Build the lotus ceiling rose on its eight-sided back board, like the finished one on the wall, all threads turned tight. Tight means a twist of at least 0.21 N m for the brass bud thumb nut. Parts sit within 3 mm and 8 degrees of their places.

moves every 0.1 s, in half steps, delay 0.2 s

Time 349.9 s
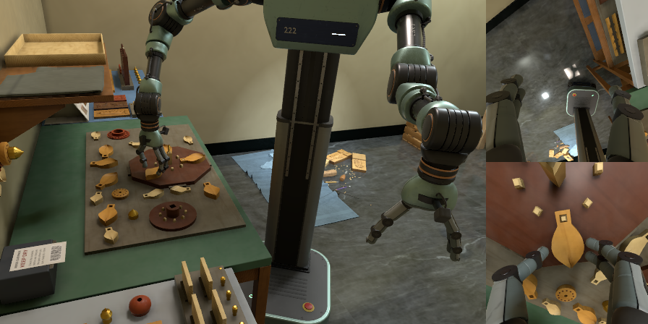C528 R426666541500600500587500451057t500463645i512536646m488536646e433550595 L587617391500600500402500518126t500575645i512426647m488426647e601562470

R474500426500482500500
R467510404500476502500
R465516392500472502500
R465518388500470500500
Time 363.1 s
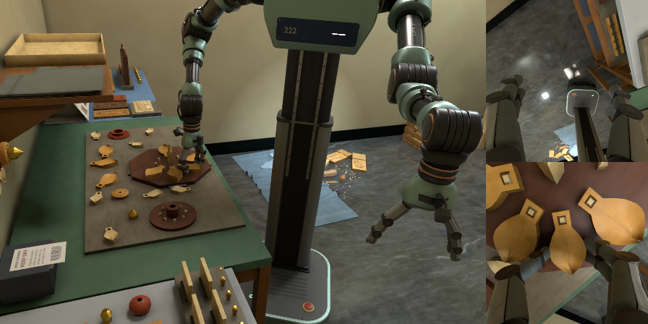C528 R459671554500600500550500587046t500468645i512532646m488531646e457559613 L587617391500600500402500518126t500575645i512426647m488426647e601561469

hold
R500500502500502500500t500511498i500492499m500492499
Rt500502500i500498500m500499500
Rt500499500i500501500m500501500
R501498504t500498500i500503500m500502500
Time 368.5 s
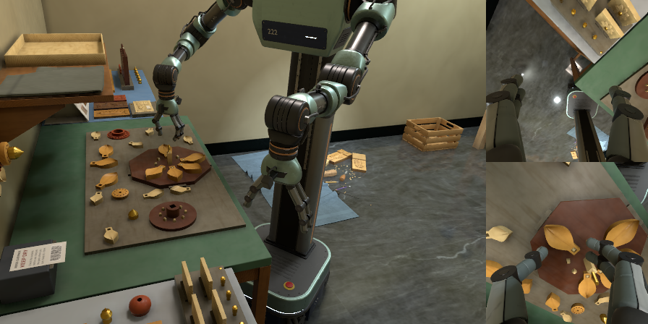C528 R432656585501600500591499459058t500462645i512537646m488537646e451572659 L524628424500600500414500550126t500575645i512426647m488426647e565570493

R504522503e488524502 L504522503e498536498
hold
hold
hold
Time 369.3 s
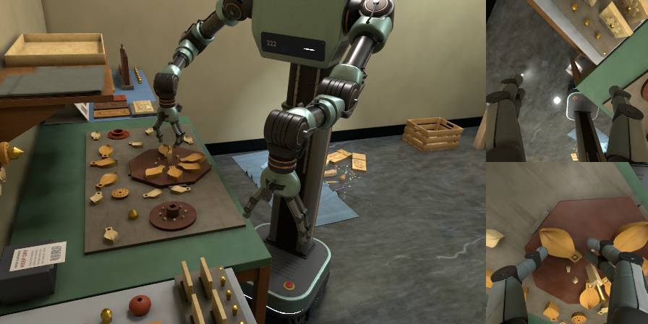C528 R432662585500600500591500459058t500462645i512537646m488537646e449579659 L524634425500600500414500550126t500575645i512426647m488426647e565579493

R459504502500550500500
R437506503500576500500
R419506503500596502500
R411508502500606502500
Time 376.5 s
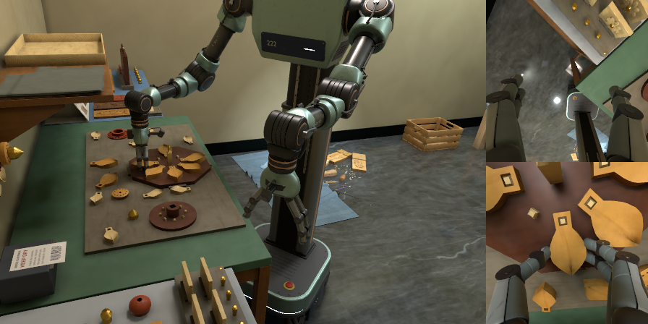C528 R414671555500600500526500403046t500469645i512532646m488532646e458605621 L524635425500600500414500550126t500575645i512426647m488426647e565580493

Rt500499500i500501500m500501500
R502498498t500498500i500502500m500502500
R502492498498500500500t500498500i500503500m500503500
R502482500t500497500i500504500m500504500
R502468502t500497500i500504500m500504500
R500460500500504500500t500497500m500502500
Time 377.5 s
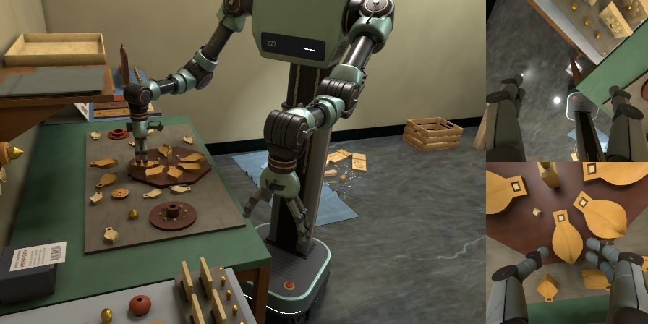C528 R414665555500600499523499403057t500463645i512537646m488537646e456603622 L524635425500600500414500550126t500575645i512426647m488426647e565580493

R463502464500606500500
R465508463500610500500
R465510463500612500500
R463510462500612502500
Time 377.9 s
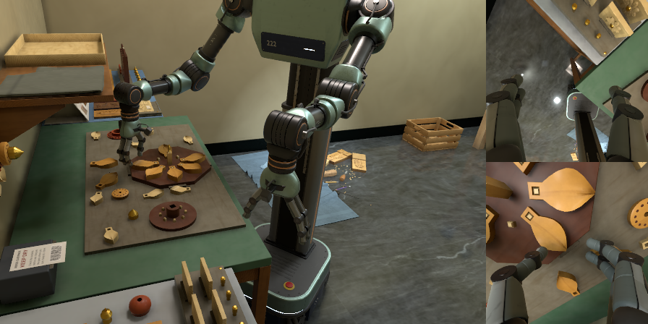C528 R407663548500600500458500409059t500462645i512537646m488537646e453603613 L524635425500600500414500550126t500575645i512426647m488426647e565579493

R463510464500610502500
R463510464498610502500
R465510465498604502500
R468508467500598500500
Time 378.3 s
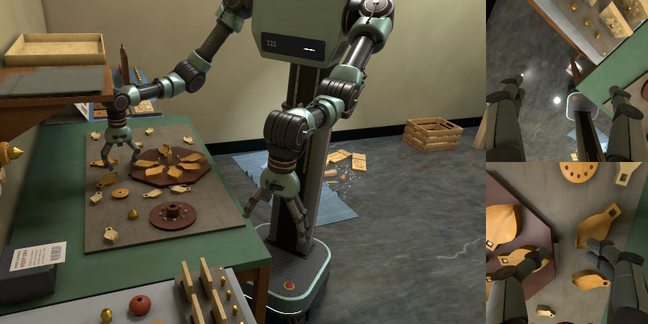C528 R398666540500600500404500470059t500461645i512537646m488537646e451600599 L524635425500600500414500550126t500575645i512426647m488426647e565580493

R479508477500572500500
R488508486500546502500
R495508495500522502500
R500504500
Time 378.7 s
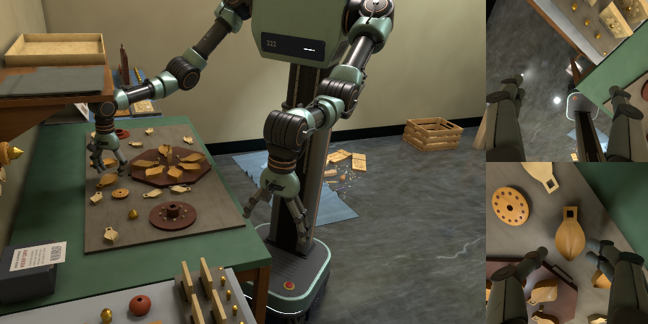C528 R392668533501600500406501533059t500461645i512537646m488537646e447594587 L524635425500600500414500550126t500575645i512426647m488426647e565580494

R504502503
hold
hold
hold
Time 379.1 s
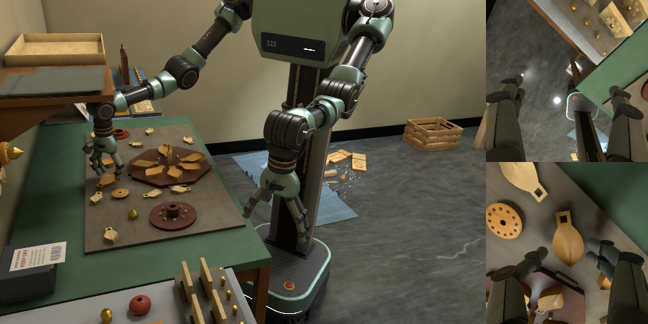C528 R390670532500600500411500546059t500461645i512537646m488537646e447593585 L524635425500600500414500550126t500575645i512426647m488426647e565580494

R504502503t500499500i500501500m500502500
R504508503
R506514503
R504514503
R504512503
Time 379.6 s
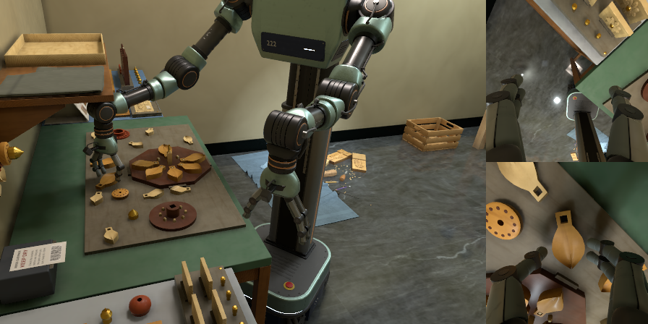C528 R390672532500600500411500546060t500461645i512538646m488538646e447593585 L524635425500600500414500550126t500575645i512426647m488426647e565580494

R502508500
R502504500
hold
hold
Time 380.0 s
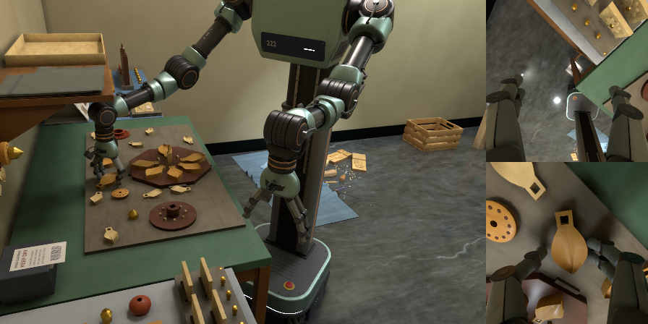C528 R391675532500600500411500546060t500461645i512538646m488539646e447592584 L524635425500600500414500550126t500575645i512426647m488426647e565580494

hold
hold
hold
R503496505
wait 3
Rt500508500i500492500m500492500
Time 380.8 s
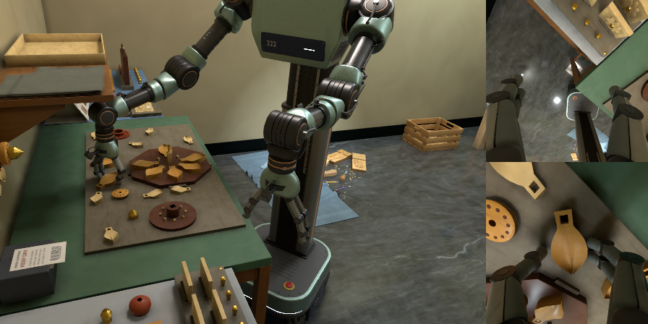C528 R391675532500600500411500546060t500461645i512538646m488539646e447593584 L524635425500600500414500550126t500575645i512426647m488426647e565580494

Rt500512500i500488500m500488500
Rt500508500i500493500m500492500
Rt500504499m500497500
R502492502t500511497i500492498m500494498
R502486502t500518495i500487497m500489497
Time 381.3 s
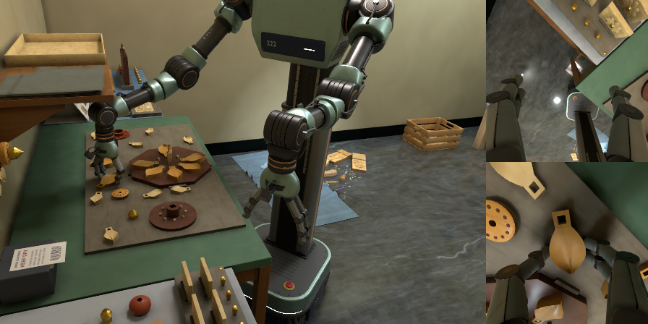C528 R391675532500600500411500546048t500467646i512532647m488532647e447593584 L524635425500600500414500550126t500575645i512426647m488426647e565580494

R505474507500496500500
R512464516500486500500t500518495i500485497m500487497
R525462538500462500500
R536466560500438500500
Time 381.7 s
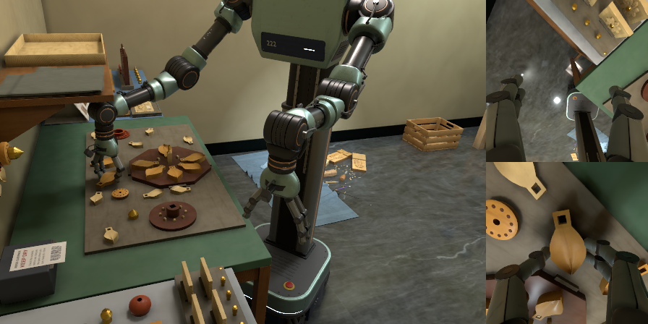C528 R391673532500600500411500545047t500468645i512532646m488531646e447594586 L524635424500600500414500550126t500575645i512426647m488426647e565580494

R545472581500418500500
R555474601500398498500
R562480608502388498500
R562488606500388500500
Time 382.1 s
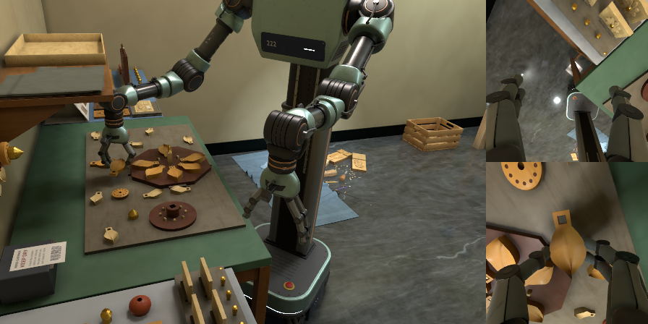C528 R396666541499600500401499514046t500468645i512532646m488531646e450600605 L524635425500600500414500550126t500575645i512426647m488426647e565580494

R557496595500400498500
R547504579500416498500
R533510555500442498500
R516512527500470500500
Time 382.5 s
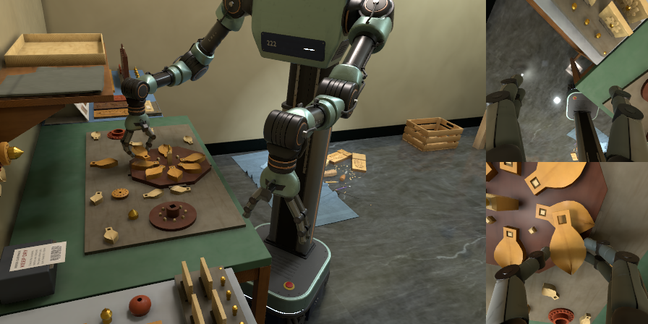C528 R410663566500600500428500431046t500468645i512532646m488531646e451597635 L524635425500600500414500550126t500575645i512426647m488426647e565579493

R505510507500490500500
R502510502
R502506500
R502500502500500500500
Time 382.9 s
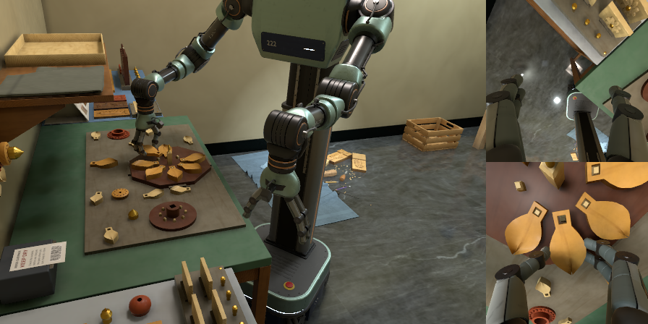C528 R414666574500600500450500413046t500468645i512532646m488531646e451593643 L524635425500600500414500550126t500575645i512426647m488426647e565579493

hold
hold
R504498501
hold
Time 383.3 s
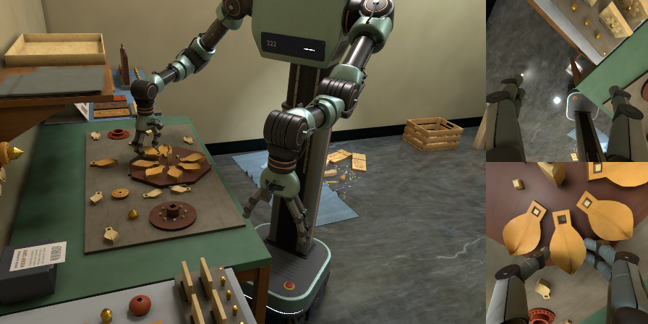C528 R414667574500600500450500413046t500468645i512532646m488531646e451593643 L524635425500600500414500550126t500575645i512426647m488426647e565579493

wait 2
R502498500
R502502500
R500504502500502500500
R500506502
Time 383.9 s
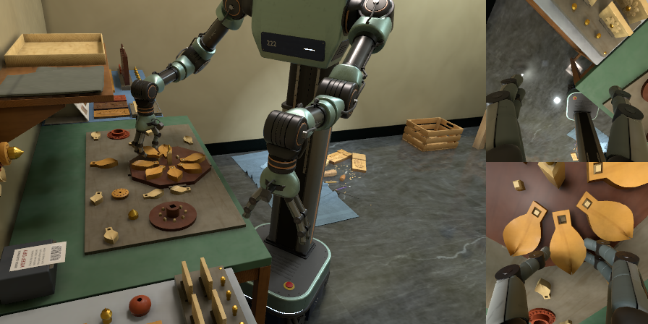C528 R414667574500600500450500413046t500468645i512532646m488531646e452594643 L524635425500600500414500550126t500575645i512426647m488426647e565579493

R502506500
R504508501
R502510500
R502510500
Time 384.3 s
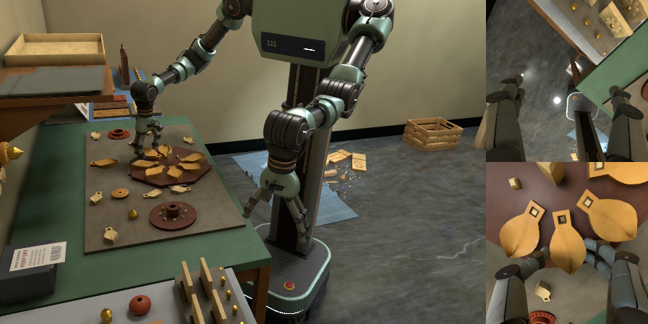C528 R414669574500600500449500414046t500468645i512532646m488531646e452595642 L524635425500600500414500550126t500575645i512426647m488426647e565579493

R504508501
R504506501
hold
hold
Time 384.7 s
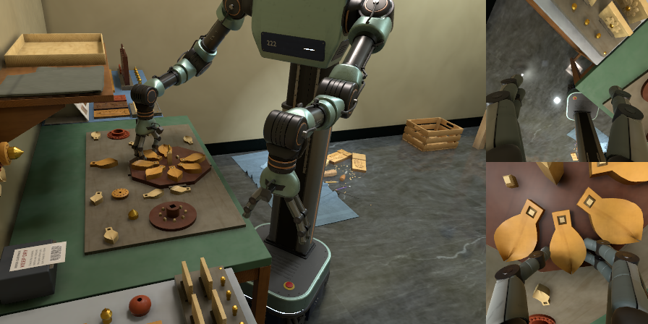C528 R414671574500600500449500414046t500468645i512532646m488531646e454596641 L524635425500600500414500550126t500575645i512426647m488426647e565579493

R502498500
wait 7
Rt500512498i500489498m500491499
R502498500500502500500t500504500i500497500m500497500
Rt500499500i500501500m500501500
R502498500500500502500t500498500i500502500m500502500
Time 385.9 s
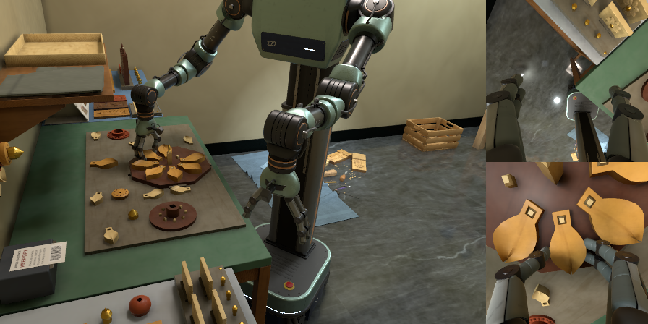C528 R414671574500600500449500414046t500468645i512532646m488531646e454596641 L524635425500600500414500550126t500575645i512426647m488426647e565579493

R502492500t500497500i500504500m500504500
R502482500t500497500i500504500m500504500
R502468500
R500460500500504500500t500498500
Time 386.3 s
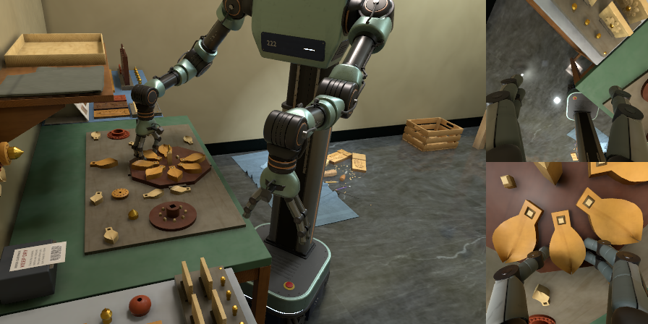C528 R414671574500600500449500414052t500465645i512534647m488533646e454596641 L524635425500600500414500550126t500575645i512426647m488426647e565579493

R492464499500518500500t500498500
R482472496500538500500m500501500
R469482490500564500500
R460492484500586500500
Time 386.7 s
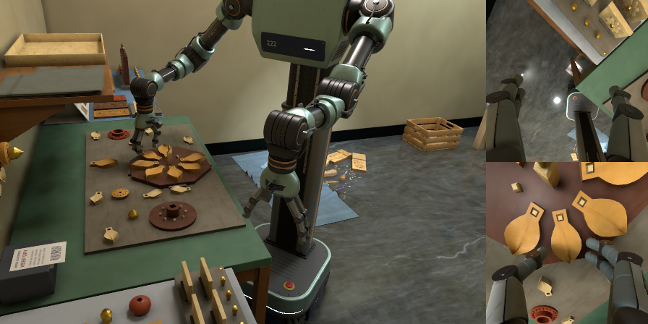C528 R413664573499600500444500417057t500463645i512537647m488536646e450592643 L524635425500600500414500550126t500575645i512426647m488426647e565579493

R454500483500598500500
R452504483498602500500
R452508483498604502500
R452510483500604502500
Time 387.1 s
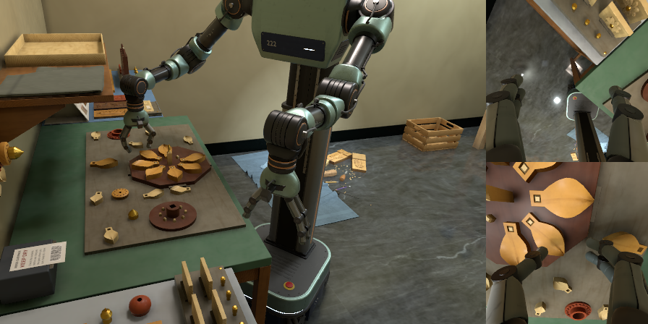C528 R406662571500600500412500453058t500462645i512537647m488537646e447593637 L524635425500600500414500550126t500575645i512426647m488426647e565579493

R450510483500604502500
R452510483500602502500
R452508483500602502500
R452506483500604502500
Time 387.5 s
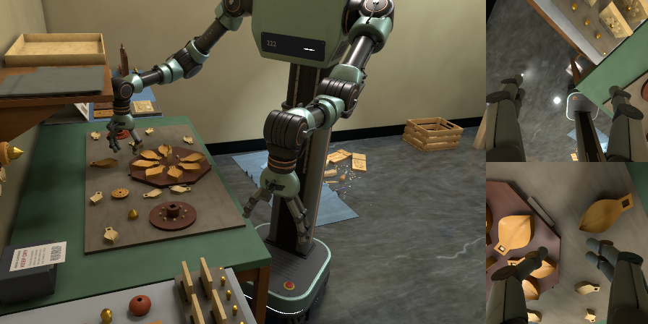C528 R394665566500600500407500538058t500462645i512537647m488537646e445595627 L524635425500600500414500550126t500575645i512426647m488426647e565580493

R454506483500598502500
R458506484500590502500
R469508490500568502500
R483508494500542502500
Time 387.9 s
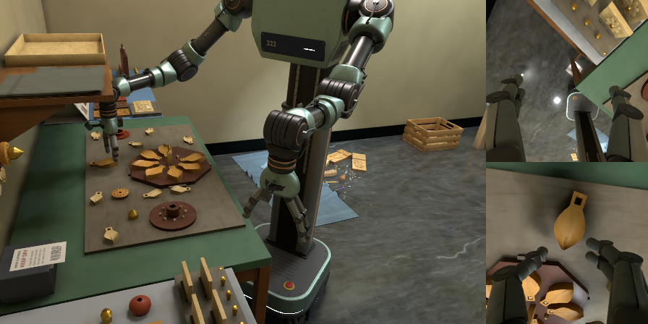C528 R383667563500600500458500591058t500462645i512537647m488537646e442594614 L524635425500600500414500550126t500575645i512426647m488426647e565580493

R494508497500520500500
R500506500
R502502502
hold
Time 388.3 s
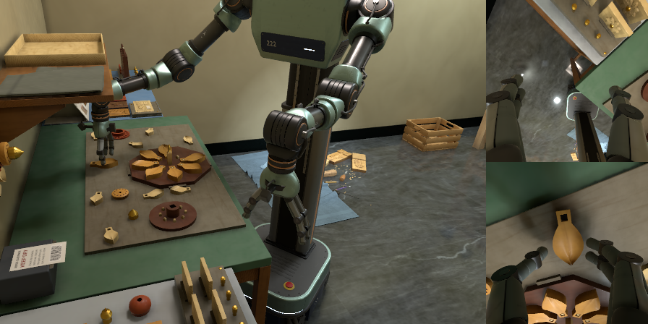C528 R378670561500600501493499600058t500462645i512537647m488537646e440592607 L524635425500600500414500550126t500575645i512426647m488426647e565580494

hold
R504502503498500502500t500499500i500502500m500502500
R504506503
R504512503500502500500
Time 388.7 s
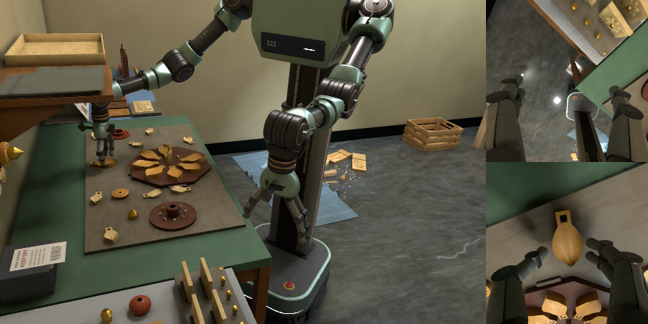C528 R378671561500600500493500600058t500462645i512537647m488537646e440592607 L524635425500600500414500550126t500575645i512426647m488426647e565580493

R502516500
R502514498
R504508499
R504504501
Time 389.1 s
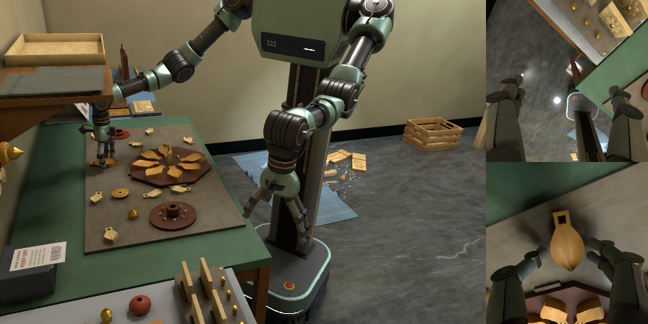C528 R378674561500600500494500600060t500461645i512538647m488538646e441593605 L524635425500600500414500550126t500575645i512426647m488426647e565580493

hold
R502496502
hold
Rt500504500i500496500m500496500
Rt500512500i500488500m500488500
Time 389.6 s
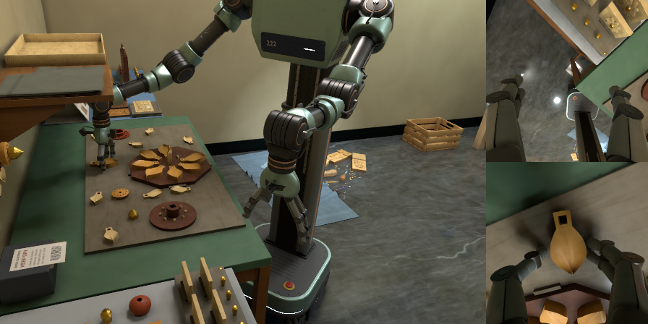C528 R378675561500600500494500600060t500461645i512538646m488538646e441593604 L524635425500600500414500550126t500575645i512426647m488426647e565580493

Ri500488500
Rt500505499i500496499m500497500
Rt500509497i500494498m500494499
R502494500t500517495i500489497m500489497
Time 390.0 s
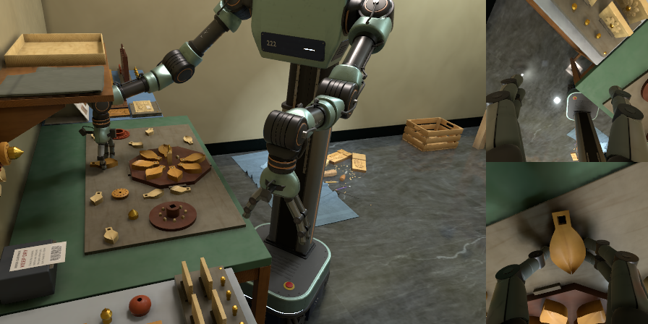C528 R378675561500600500494500600048t500467646i512532647m488532646e441593604 L524635425500600500414500550126t500575645i512426647m488426647e565580493

R504490501m500488497
R510478503500498500500t500518495i500486497m500486497
R519470507500494500500
R540464516500484500500
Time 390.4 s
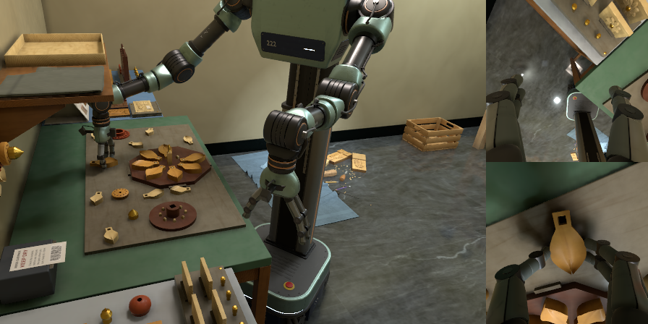C528 R378674561500600500494500600047t500468645i512532646m488532646e441593605 L524635425500600500414500550126t500575645i512426647m488426647e565580493

R565464525500474500500i500486497
R590464533500464500500
R604466537500458500500
R612472540500456500500
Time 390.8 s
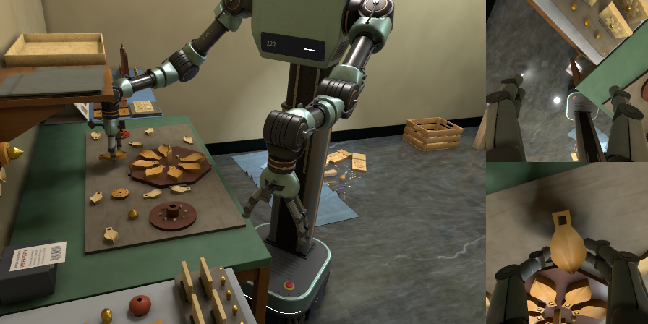C528 R388667565499600500479500598046t500468645i512532646m488532646e443595618 L524635425500600500414500550126t500575645i512426647m488426647e565580493

R615478542500454498500
R616486540500454498500
R617492541500452498500
R614498540500454498500
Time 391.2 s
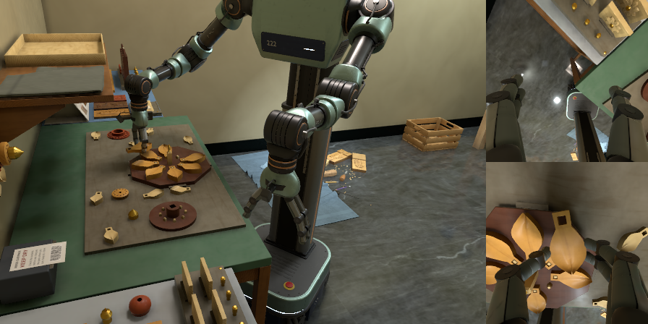C528 R412662573499600500448499585046t500468645i512532646m488532646e448592641 L524635425500600500414500550126t500575645i512426647m488426647e565579493

R611502542500454498500
R602508538500458498500
R590512533500464498500
R562514521500476498500
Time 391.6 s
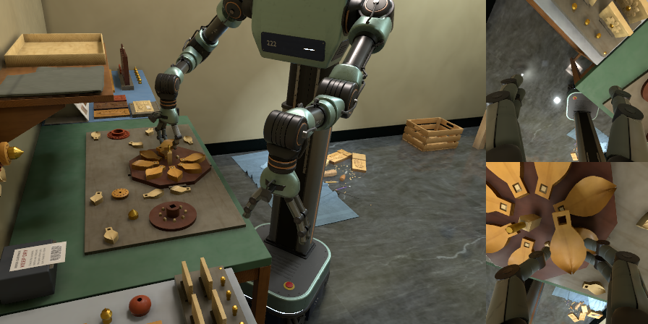C528 R436662582499600500422499562046t500468645i512532646m488532646e454586656 L524635425500600500414500550126t500575645i512426647m488426647e565579493

R531516510500488500500
R510516503
R502512500500500498500
R500508500
